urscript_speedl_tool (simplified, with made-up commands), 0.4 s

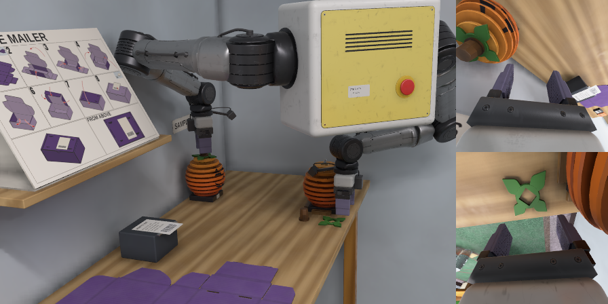R 319 535 1441, -1 100 0, 36 0 93, 82. L -96 383 1627, 0 100 0, 19 0 -98, 62. Base. Camera 592, -1 24 97, 100 5 0

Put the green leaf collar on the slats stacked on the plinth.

right: speedl(in_tool([0.004, -0.004, 0.026, 0.00, -0.02, 0.03]), a=5)
right: rq_move(33)
left: speedl(in_tool([0.000, 0.000, 0.000, 0.00, 0.00, 0.00]), a=5)
left: rq_move(88)
set_base([0.000, 0.000, 0.000])
